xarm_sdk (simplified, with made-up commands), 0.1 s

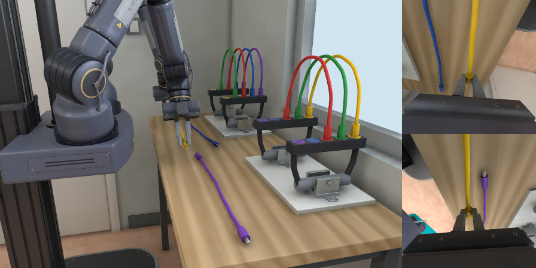R 327 -101 74, 2 -41 -91, 100 -4 4, 15. L 327 319 72, 3 33 -94, -99 -9 -7, 15. Base. Camera 185 -989 376, 20 93 -30, 98 -22 -1
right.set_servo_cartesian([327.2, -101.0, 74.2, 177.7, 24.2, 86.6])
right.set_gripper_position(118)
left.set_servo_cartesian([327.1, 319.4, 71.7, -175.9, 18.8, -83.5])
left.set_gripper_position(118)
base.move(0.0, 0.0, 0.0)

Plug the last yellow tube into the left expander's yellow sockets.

right.set_servo_cartesian([336.3, -87.2, 102.4, 175.9, 19.4, 83.8])
right.set_gripper_position(2)
left.set_servo_cartesian([335.6, 328.3, 99.3, -173.7, 10.0, -79.4])
left.set_gripper_position(2)
